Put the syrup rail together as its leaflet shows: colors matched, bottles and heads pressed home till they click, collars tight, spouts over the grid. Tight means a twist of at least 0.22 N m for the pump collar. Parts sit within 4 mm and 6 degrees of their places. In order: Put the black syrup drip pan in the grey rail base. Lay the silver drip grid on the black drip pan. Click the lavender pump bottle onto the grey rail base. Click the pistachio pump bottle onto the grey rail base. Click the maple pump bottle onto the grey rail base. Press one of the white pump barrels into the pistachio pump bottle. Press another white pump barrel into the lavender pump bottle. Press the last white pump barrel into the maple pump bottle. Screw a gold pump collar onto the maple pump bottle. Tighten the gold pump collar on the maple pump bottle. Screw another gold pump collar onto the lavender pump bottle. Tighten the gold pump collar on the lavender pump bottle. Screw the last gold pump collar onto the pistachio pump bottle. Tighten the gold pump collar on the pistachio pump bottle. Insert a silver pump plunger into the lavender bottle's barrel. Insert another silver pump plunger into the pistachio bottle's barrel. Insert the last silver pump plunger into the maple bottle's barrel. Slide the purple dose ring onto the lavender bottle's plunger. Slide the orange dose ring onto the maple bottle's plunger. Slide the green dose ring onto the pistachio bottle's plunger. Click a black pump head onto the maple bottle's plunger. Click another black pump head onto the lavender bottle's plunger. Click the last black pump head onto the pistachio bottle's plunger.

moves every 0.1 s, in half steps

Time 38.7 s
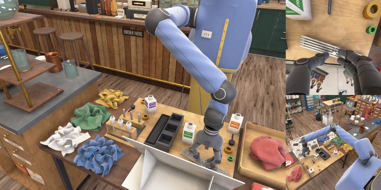C533 R567689396500600500591500459022t500477676i515522678m485522678e516556483

R502508502m500495500
R502502502t500505500i500495500m500495500
Rt500505500i500495500m500495500
Ri500495500m500495500
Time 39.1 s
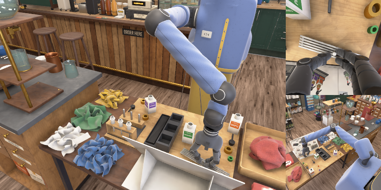C533 R567689396500600500591500459010t500483676i515516678m485516678e516557483

Rt500505500i500495500m500494500
Rt500505500i500500499m500494500
Rt500505500i500501500m500494500
Rt500501500i500498500m500499500
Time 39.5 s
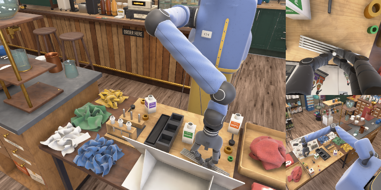C533 R566689396500600500591500459003t500487677i515517678m485509678e516557483

Rt500504498i500492498m500497498
Rt500509495i500488496m500494496
Rt500513493i500486494m500491495
Ri500488495m500493497
Ri500487496
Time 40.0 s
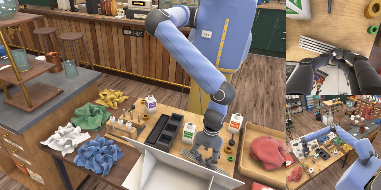C533 R567689396500600500591499459000t500489675i515515678m485503674e516557483

R502494500t500512495
R502474500i500487495
R502448500
R502416502e503452508
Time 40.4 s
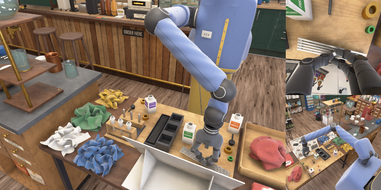C533 R566685396500600499591499459000t500490675i515515678m485502675e515554483

R501394504e504436511
R491390516500508500500e488436521
R477400531502518500500e467448530
R454426551502532500500i500485494m500497499e439464542
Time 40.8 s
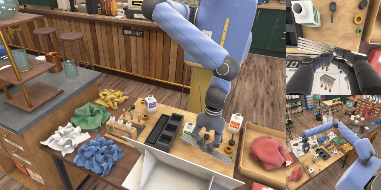C533 R564664399500600499589499453000t500490676i515515678m485502675e511540489

R438456570502544500500e416484550
R424488585502550500500e401504557
R421508590502552500500e397518562
R421524590502554500500e401530561
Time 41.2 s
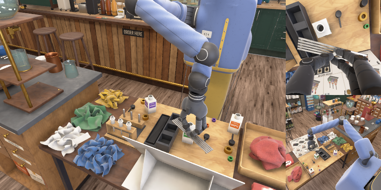C533 R549659415500600499568499426000t500490676i515515678m485502675e490538502

R425532587502554500500e408534562
R423538589502554500500e410536565
R425538587502552500500e415536568
R426538587500552500500e421538569
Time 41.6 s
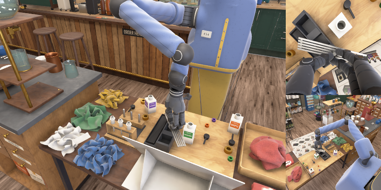C533 R532667433500600499535499406000t500490676i515515678m485502675e471545516

R425538587500552500500e422540575
R428536584502550500500e430536574
R433532577502546500500
R446526563502536500500
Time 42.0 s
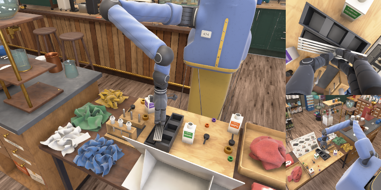C533 R517675451500600499499499400000t500490676i515515678m485502675e456552532

R462518546500528500500
R477510529500518502500
R489504518502510502500
R496500509
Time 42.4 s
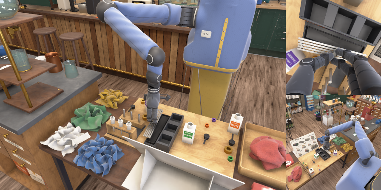C533 R510679458500600499484499401000t500490676i515515678m485502675e450555539

hold
hold
hold
hold
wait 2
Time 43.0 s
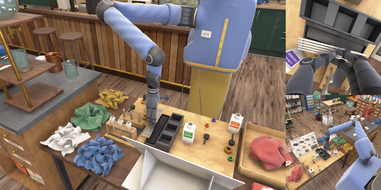C533 R510679458500600500484500401000t500490676i515515678m485502675e450555539

R515500495495504495500
R528504489488508488500e482520524
R530506488487510486500
R528506489488508488500
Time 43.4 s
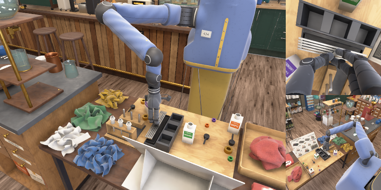C533 R515680456507600493478495403000t500490676i515515678m485502675e448558542

R519510494492504491500
R510512498t500510496i500484494
R504512501
R502508502
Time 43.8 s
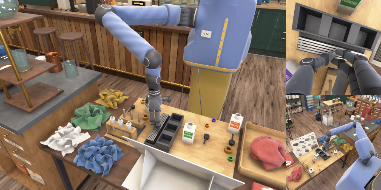C533 R517683455510599491477493403000t500489676i515514679m485502675e446562543

R500504502
R500500502
R504502499499500504500
R508506499499500508500
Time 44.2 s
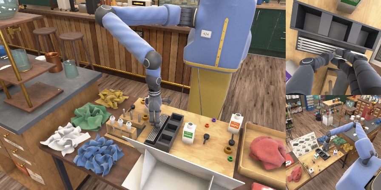C533 R516685455508599490477492403000t500489676i515514679m485502675e446562543

R508506499
R506504501
R505502505
R506500509
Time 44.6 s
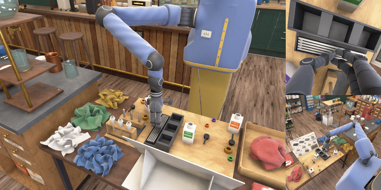C533 R517686455506599490477492403000t500489676i515514679m485502675e448563541

R505500507502500500500
R502500502
R498498498502500502500i500484493m500496499
R496498501503500504500
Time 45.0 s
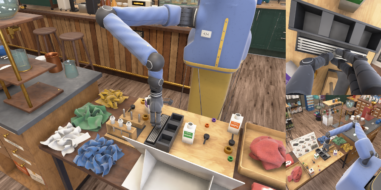C533 R517686456506600492477494403000t500489676i515514679m485502675e448563541

R502500500503500508500
R508500499504500511500e526488463
R508500499504500509500
hold
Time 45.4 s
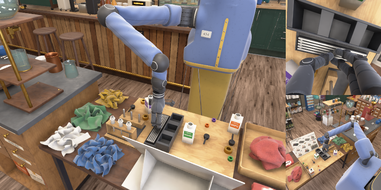C533 R517687456500600495478495403000t500489676i515514679m485501675e452560535

hold
Rt500508497i500487495m500498499
R502498500t500503499i500496499m500499500
Rt500499500i500501500m500501500
Rt500498500i500502500m500502500
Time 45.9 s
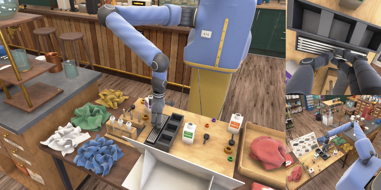C533 R517687455500600495478495403000t500488676i515516679m485502675e452560535

R502498502t500497500i500503500m500504500
Rt500496500i500504500m500505500
Rt500488500i500510499m500516502
Rt500486500i500507499m500516502
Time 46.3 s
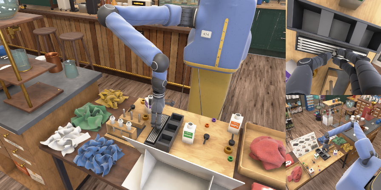C533 R517687455500600495478495403014t500481676i515522678m485512676e452560535

Rt500487500i500503499m500513502
Rt500491501i500499500m500507501
R504494501t500494501
R502476502t500497501
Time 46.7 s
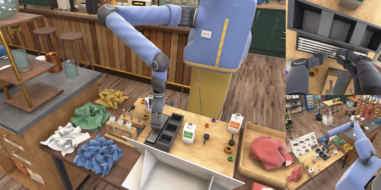C533 R517686456500600495478495403030t500470676i515523678m485522678e452560535

R503452504t500501501
R499424516500502500500t500505500
R496410533502504500500t500506500e485452539
R488410559502506500500e478450557
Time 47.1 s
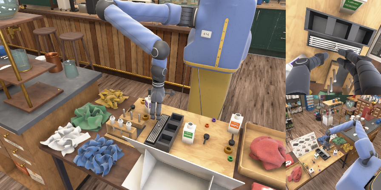C533 R516671460500600495476495403025t500475677i515523678m485522678e450553541

R483426584504508499500t500497500i500505500m500506501e469460575
R480450603506510499500t500493500i500508500m500509500e461480586
R477472610506510501500t500493500e463488586
R479484610506510501500m500504500e473468584
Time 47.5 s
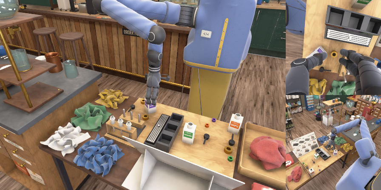C533 R511662482500600497470497405038t500469677i515530678m485530678e443546558

R480488603506510501500e476468582
R487488584504508499500e480484571
R491492563504506499500
R495496540504504499500
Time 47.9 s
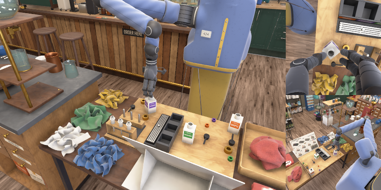C533 R508660497500600498465498407040t500468677i515531678m485530678e439542572

R496496523
hold
R503496504
hold
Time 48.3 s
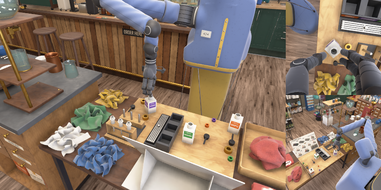C533 R508660499500600499464499407040t500468677i515531678m485530678e438542574

hold
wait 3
R504510501
R507524503502500502500
R507530503
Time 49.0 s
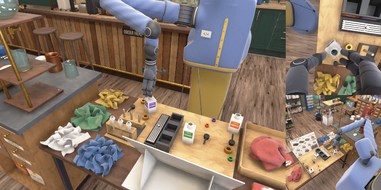C533 R508662500500600500464500407040t500468677i515531678m485530678e438543573

R506528501
R504526501
R502524502t500505500i500495500m500496500
R502516502m500495500
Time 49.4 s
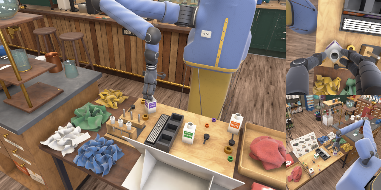C533 R509669500500600501464500407038t500469677i515530678m485530678e438547571

R502506502t500505500i500495500m500495500
Rt500505500i500494500m500495500
Rt500505500m500495500
Rt500505500i500494500m500495500
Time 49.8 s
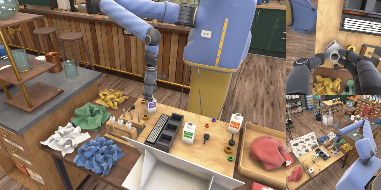C533 R509670500500600500464500407025t500476677i515524678m485523678e438548570

Rt500505500i500498500m500495500
Rt500505500i500500499m500495500
Rt500501500i500498500m500499500
Rt500511495i500489496m500491496
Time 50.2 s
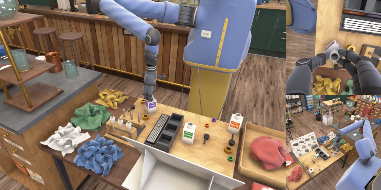C533 R508670500500600500464500407020t500479677i515523679m485521679e437548571

Rt500521490i500480493m500483493
Rt500522490m500483493
Ri500481493m500483494
R504494501t500522490i500480493
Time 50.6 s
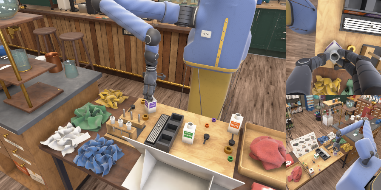C533 R508670500500600500464500407016t500481676i515521678m485518677e437548570

R504476499500498500500e503486506
R507458493500496500500t500523489i500480492m500483493e505474505
R521450470498488502500t500525488i500478491m500481492
R535456447497478505500t500526487i500477491m500480492
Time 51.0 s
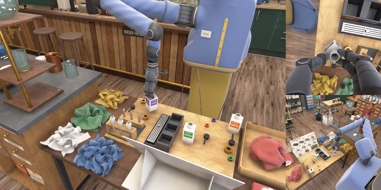C533 R511662496499600499470499405016t500481676i515521678m485518677e439543569

R548462420497468507500t500529485i500475489m500478490
R556468406498464509500e555464398
R559470402498460511500e562462395
R559468402498460509500e565466403
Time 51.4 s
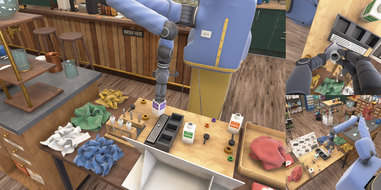C533 R522656476493600497497497400015t500481676i515521678m485518677e451535548

R560468404499460508500e569468408
R558470406499460508500e584442413
R554478409498462509500e586442423
R550484418498466509500e573466432
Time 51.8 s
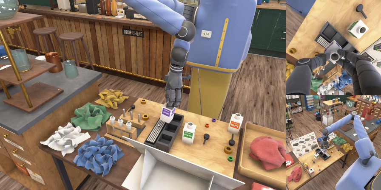C533 R533651456488599495525498403015t500481676i515521678m485518677e468524529

R536504441499476506500e547500447
R522520463499484504500e526514463
R510524486
R506516497
